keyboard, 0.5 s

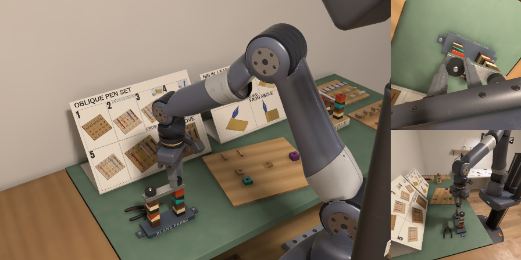R -86 736 948, 1 100 0, -33 0 -94, 29. Base. Camera 876, -2 52 85, 100 4 0

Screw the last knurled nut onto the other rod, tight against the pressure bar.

> z15
